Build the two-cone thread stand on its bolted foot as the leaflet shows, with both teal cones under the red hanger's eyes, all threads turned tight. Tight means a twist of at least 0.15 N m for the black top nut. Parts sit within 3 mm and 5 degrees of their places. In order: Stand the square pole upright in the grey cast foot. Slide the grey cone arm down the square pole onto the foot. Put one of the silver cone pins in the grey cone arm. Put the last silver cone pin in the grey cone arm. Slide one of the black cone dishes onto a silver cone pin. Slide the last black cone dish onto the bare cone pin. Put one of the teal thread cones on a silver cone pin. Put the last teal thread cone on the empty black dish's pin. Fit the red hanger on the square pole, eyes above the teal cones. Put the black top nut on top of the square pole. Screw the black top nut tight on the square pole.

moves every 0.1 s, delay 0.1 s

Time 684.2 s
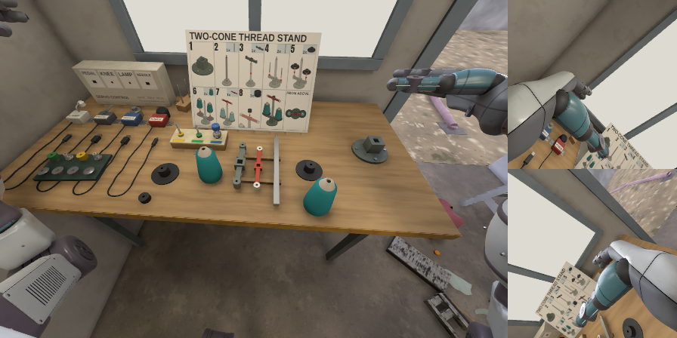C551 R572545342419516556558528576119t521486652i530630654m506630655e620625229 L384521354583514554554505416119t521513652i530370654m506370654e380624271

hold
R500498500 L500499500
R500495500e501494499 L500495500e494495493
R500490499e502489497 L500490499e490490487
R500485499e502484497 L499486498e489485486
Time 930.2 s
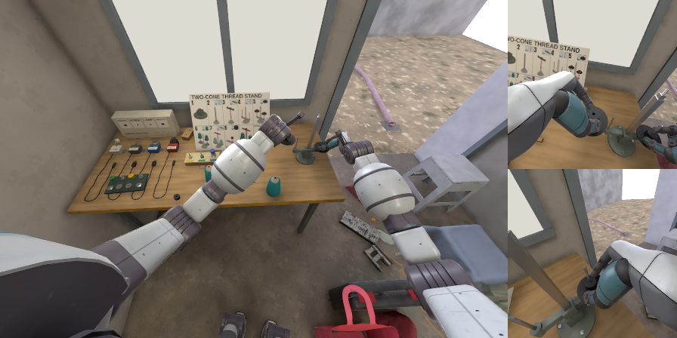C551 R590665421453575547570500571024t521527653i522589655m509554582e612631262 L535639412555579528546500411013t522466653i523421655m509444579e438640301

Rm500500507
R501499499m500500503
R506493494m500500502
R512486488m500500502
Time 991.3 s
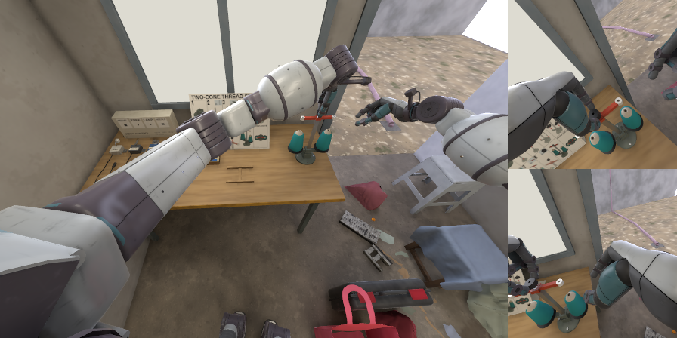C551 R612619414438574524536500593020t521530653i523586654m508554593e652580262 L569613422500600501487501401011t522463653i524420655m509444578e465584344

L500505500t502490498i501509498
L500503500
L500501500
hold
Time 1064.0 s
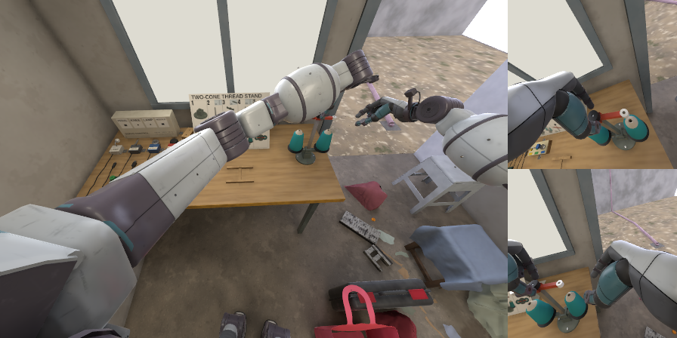C551 R612619414438574524536500593020t521530653i523586654m508554593e652580262 L569616423500600500530500405019t522469653i523414655m509445593e477582342

Lt500496500i501505500
hold
Lt499496500i500505500
Lt500497500i500504500
Lt500501500i500505500
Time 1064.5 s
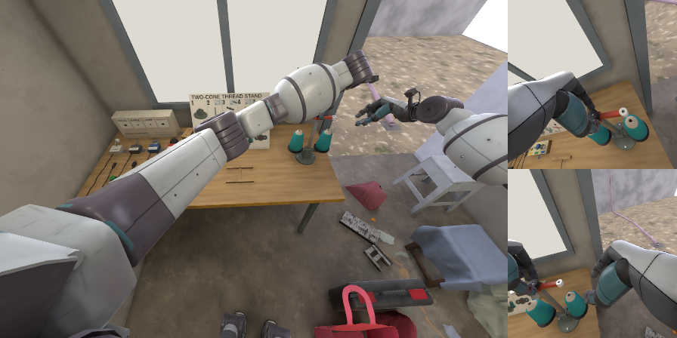C551 R612619414438574524536500593020t521530653i523586654m508554593e652580262 L569616423500600500530500405013t521465653i523419655m509445593e477582342

Lt501495499i501505499
Lt501483495i502515495m500500497
Lt503472491i504524491m500501496
Lt503470490i505527490
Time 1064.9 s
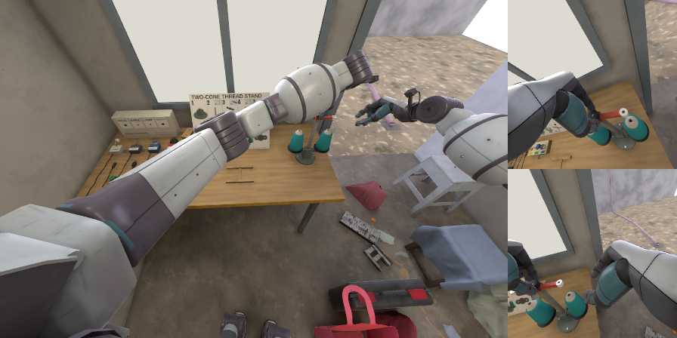C551 R612619414438574524536500593020t521530653i523586654m508554593e652580262 L569616423500600500530500405010t521464653i523422654m509445591e477582341

Li505527489m500500496
Lt503471490m500500496
L500500500i504528489m500500496
Lm500500496
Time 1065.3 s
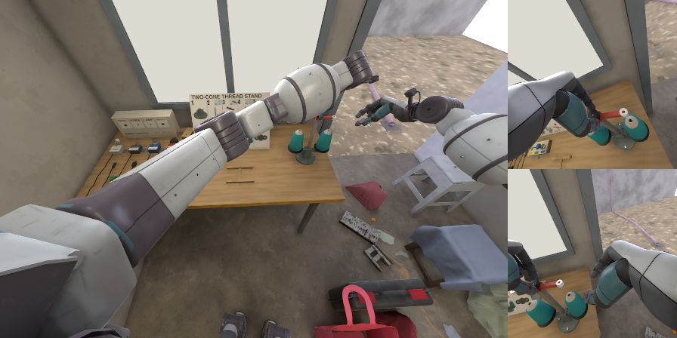C551 R612619414438574524536500593020t521530653i523586654m508554593e652580262 L569616423500600500530500405009t522464653i524422654m509446586e477582342

hold
Lm500500496
L500500499500504500500
L500500499500509500500m500499497
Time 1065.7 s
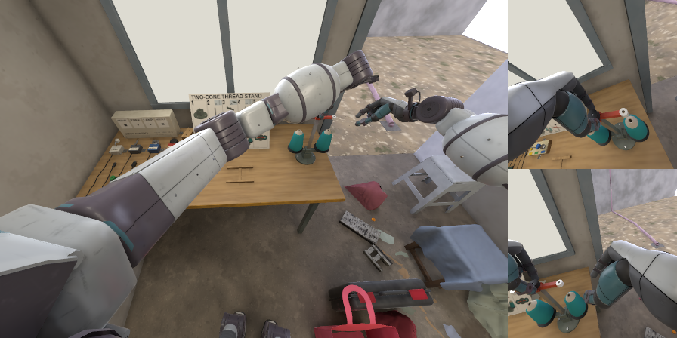C551 R612619414438574524536500593020t521530653i523586654m508554593e652580262 L569616423500600500529500404009t522464653i524423654m509446581e477582341

L499500499500511500500
L499500499500511499500
L500500499499511499500
L500500500499511500500
